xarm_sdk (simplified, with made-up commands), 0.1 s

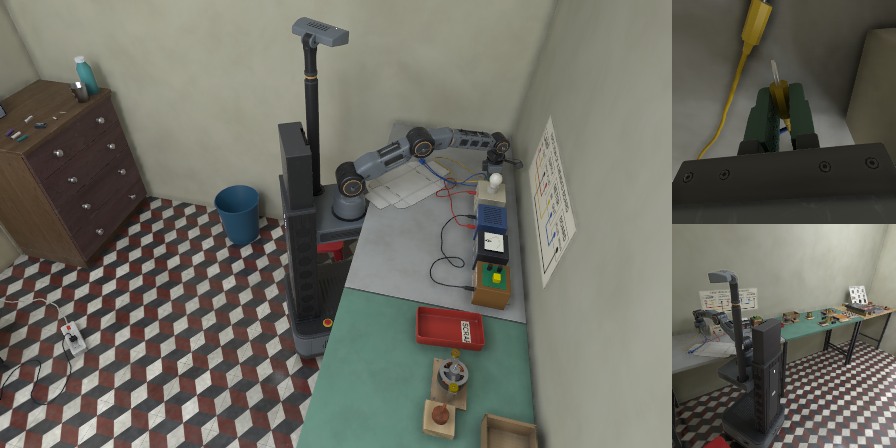R 686 -54 47, 8 -4 -100, -37 -93 0, 13. Base. Camera -318 -1351 1195, 17 71 -69, 97 -22 1
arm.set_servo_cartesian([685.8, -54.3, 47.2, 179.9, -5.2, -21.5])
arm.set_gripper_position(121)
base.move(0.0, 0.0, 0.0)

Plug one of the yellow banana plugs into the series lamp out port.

arm.set_servo_cartesian([651.2, -36.0, 76.0, 179.9, -5.2, -22.3])
arm.set_gripper_position(3)
